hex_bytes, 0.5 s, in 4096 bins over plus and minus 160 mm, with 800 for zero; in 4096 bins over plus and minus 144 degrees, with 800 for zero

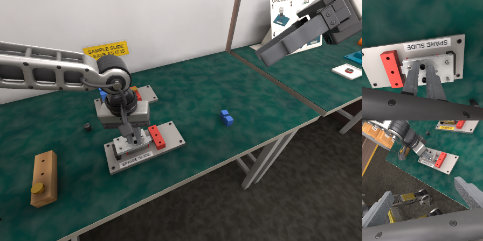R 145 133 282, -74 67 -1, 31 36 88, 110. L -134 392 300, 0 100 1, -100 0 -9, 15. Base. Camera 1286, 0 73 69, 100 0 0

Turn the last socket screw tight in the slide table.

8008008008008008000007FF8017FA7FE8044B7DE3800800800
